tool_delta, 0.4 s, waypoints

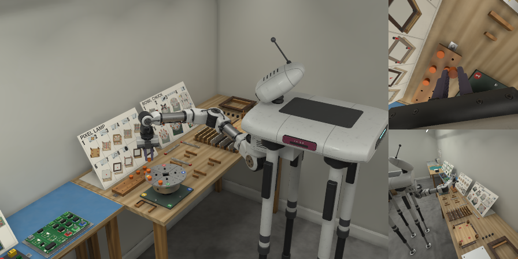R -256 1101 1887, 1 100 0, 99 -1 14, 19. Base. Camera 2063, -1 45 89, 100 2 0

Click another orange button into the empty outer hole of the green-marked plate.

R441525429500500500481
